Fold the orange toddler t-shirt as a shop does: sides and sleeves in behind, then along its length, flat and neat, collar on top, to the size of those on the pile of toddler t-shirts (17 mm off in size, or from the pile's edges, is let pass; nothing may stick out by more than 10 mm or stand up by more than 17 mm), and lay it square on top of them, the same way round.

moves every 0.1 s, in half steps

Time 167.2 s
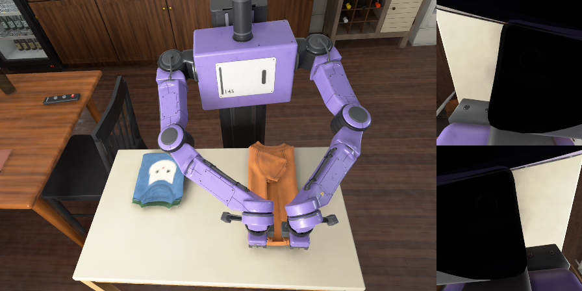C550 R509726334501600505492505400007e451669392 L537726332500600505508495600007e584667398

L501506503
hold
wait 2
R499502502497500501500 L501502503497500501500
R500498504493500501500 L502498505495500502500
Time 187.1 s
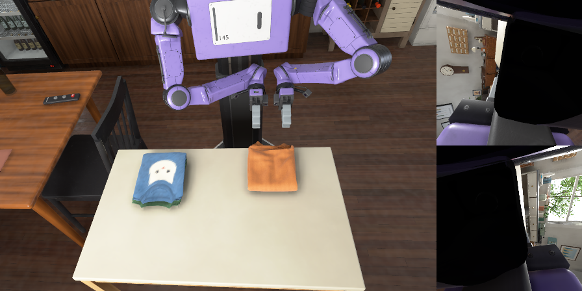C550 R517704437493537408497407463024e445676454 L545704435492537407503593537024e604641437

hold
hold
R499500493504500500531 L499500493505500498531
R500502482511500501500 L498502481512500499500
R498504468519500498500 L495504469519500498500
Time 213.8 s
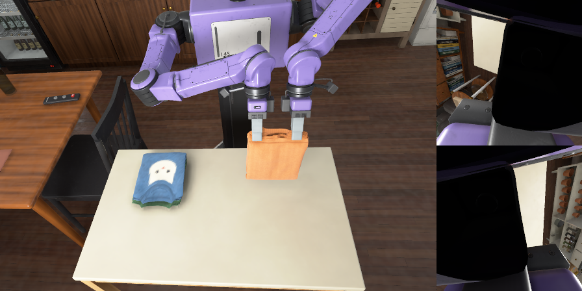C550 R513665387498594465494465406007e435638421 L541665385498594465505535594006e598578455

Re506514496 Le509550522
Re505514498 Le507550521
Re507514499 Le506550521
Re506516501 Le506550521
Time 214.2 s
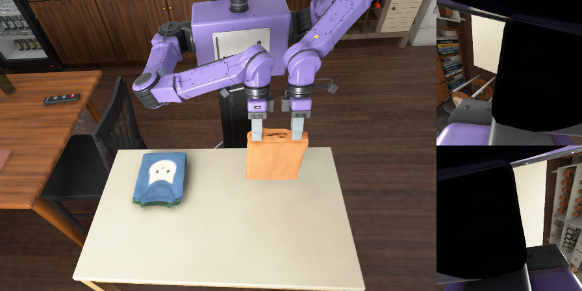C550 R513665387498594465494465406007e436640420 L541665385498594465505535594006e599585459

Re506516501 Le505552518
Re507516503 Le505552518
Re507516503 Le503552517
Re507516503 Le501552516
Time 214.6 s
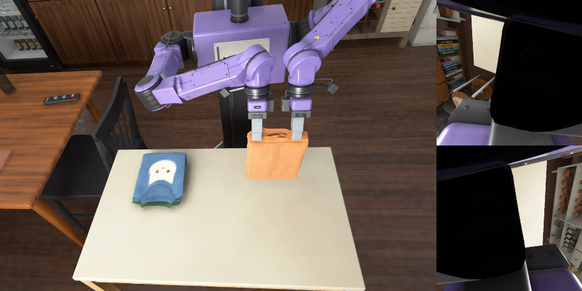C550 R513665387498594465494465406007e437643421 L541665385498594465505535594006e600593461

Re506514505 Le500546513
Re506512505 Le498542513
Re506512505 L499502502e499536511
R500502500e505510504 Le498532508
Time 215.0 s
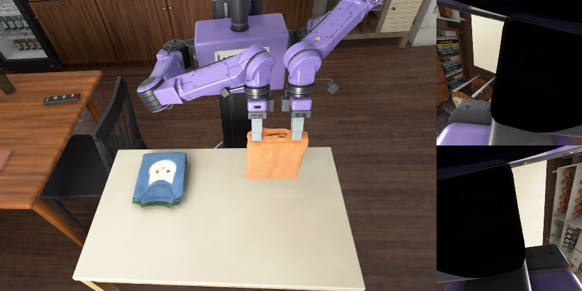C550 R513665387498594465494465406007e438645421 L541665385498594466505534594006e600600464

Re505510504 L500502500e499526506
Le500520504
hold
hold
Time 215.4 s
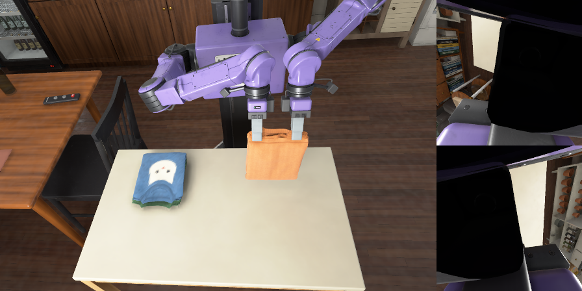C550 R513665386498594465494465406007e438646422 L541665385498594466505535594006e600603464

hold
hold
R494500508502498501500 L494502508
R486500515503496499500 L487502518503496499500
R477500524504492500500e466484510 L478500532504494500500
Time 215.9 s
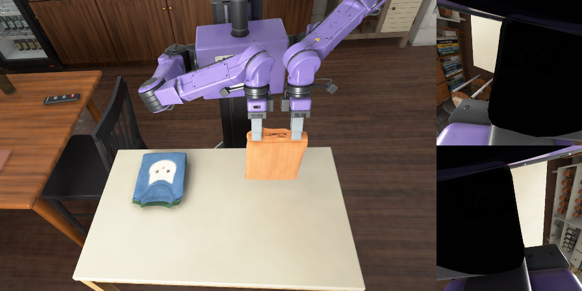C550 R513665387498594465495465406007e438646422 L541665386498594466505534594006e599603465

R468500533506490501500 L468500542506490501500e487494509
R460500541506488501500 L461500552507490499500e491498505
R458498544509488500500 L459498558507488499500e492498498
R457500548509488500500 L458500559509488500500e494500495
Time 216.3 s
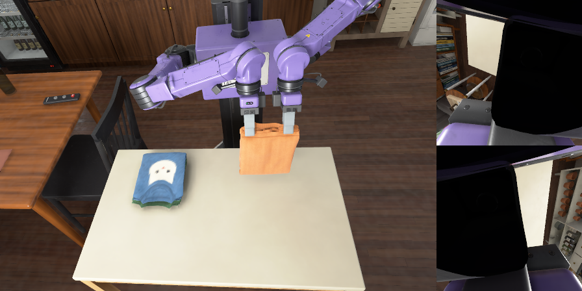C550 R508665392500595467499467405007e430644424 L536665391500595468501532595006e597603466

R457500548509488500500 L455500560509486500500e493500492
R456500550509486500500 L454500562509486500500e491502491
R454500549508486502500 L454500562509486500500e490502488
R454500549508486502500 L454500562508486502500e487500489
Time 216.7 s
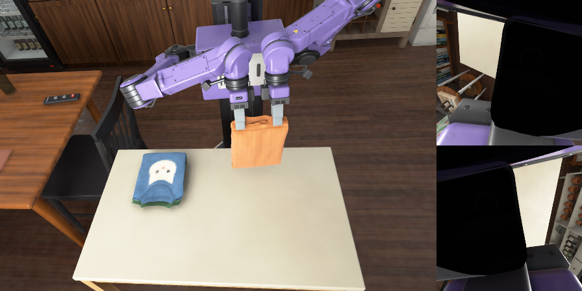C550 R501665400502596472506472404007e422644426 L529665402502596472493528596006e596603465

R455498547508486502500 L454500562508486502500e483494494
R457498548508486502500 L455498560508486502500e480494495
R457498548510486503500 L454498562508486502500e478494494
R456500550510486503500 L454500562508486502500e475492497
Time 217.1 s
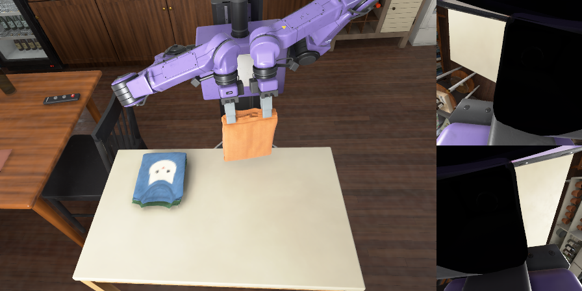C550 R494665407504597475514475404007e415644429 L522665411503597476486524596006e593602464

R455500547510486503500 L454500562508486502500e470488501
R457500548508486502500 L453500560508486502500e470490499
R457500548508486502500 L453500560508486502500e471494495
R457498548508486502500 L453500560508486502500e471494495
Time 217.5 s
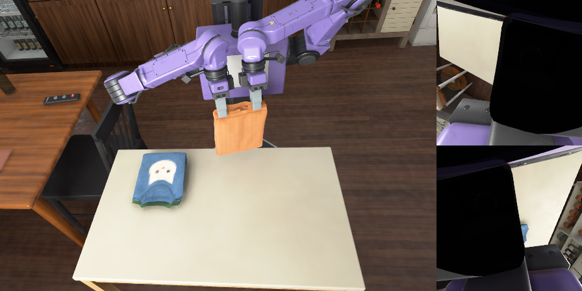C550 R487665414505598480521479404007e408645433 L515665420504598480479521596006e589600464

R457500548508486502500 L454500562508486502500e473496491
R457500548508486502500 L454500562508486502500e472498489
R456500550507486503500 L454500562508486502500e470496494
R456500550509486504500 L452500561508486502500e467492499
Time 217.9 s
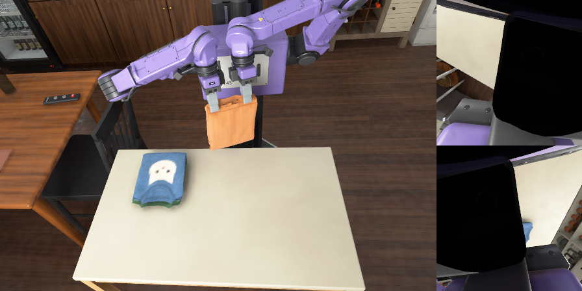C550 R481665422505598484528483406007e401645438 L508665430505599484472517594006e585600463

R457498548509486504500 L452498561508488502500e465494499
R458498549509486504500 L452498561507488503500e468496493
R458498549507486503500 L453498560507486503500e467496495
R460500545507488503500 L456500559507486503500
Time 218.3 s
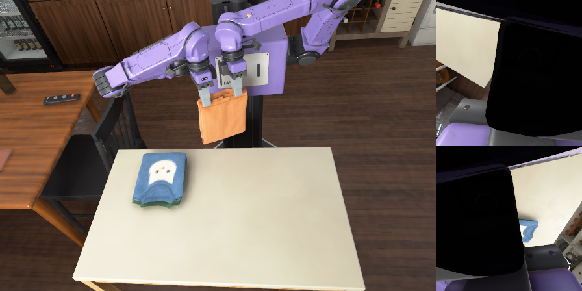C550 R474665429505599488535487407007e396645443 L500665439505599488465513593006e579599462

R461500543507488503500 L459500553507488503500
R468500538505490503500 L464500547507490503500e471496504
R474498530505492503500 L471500537505492503500e479500497
R486500520504494502500 L481500524e487502494
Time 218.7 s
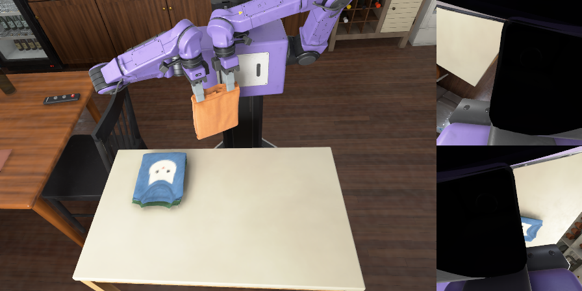C550 R469665435504599491540490409007e391645448 L494665447504600491460510591006e574598463

hold
R498500504
hold
hold
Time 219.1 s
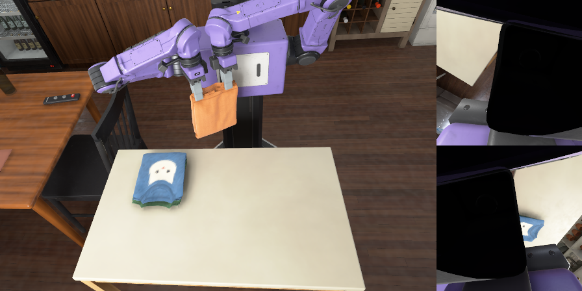C550 R468665436504600492541491409007e390645449 L493665448504600492459509591006e574598462

hold
hold
hold
L502500501500498500500
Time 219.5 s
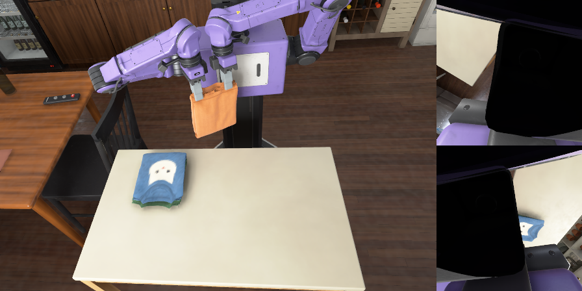C550 R468665436504600492541491409007e390645449 L493665448504600492459509591006e574598462

hold
hold
hold
hold
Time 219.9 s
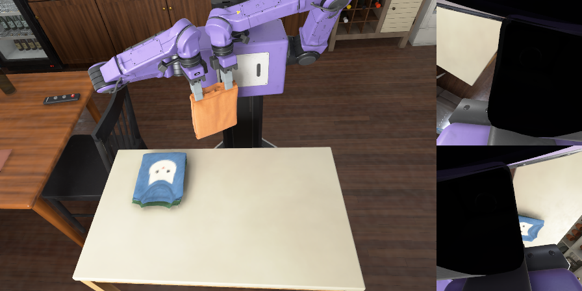C550 R468665436504600492541491409007e390645449 L493665448504600492458509590006e574598463

hold
hold
hold
hold
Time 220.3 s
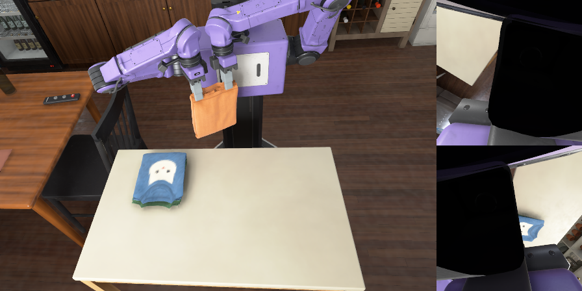C550 R468665436504600492541491409007e390645449 L493665448504600492458509590006e574598463

hold
hold
hold
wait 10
B500500497
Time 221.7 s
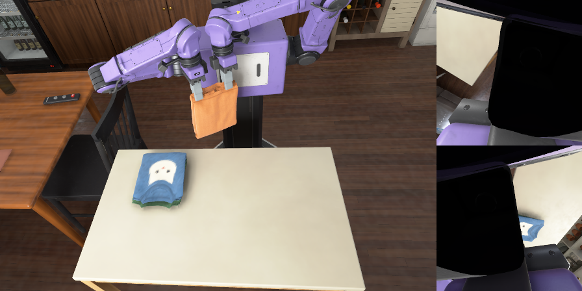C550 R468665436504600492541491409007e390645449 L493665448504600492458509590006e574598463

B501500488
B503500475
R497500501 L498500499 B505500461
L496500498 B507500450
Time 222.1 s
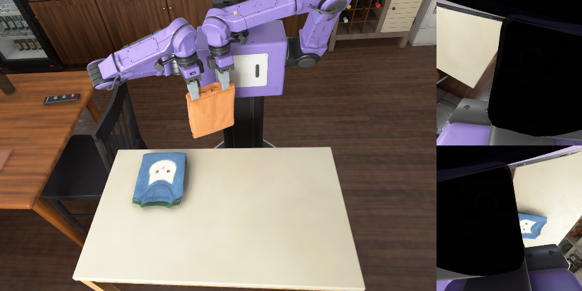C550 R463665438503600491536491407007e386645455 L490665448503600491464509593006e571598458

B508500439
B509499431
B510499424
L499500502500502500500 B511499421
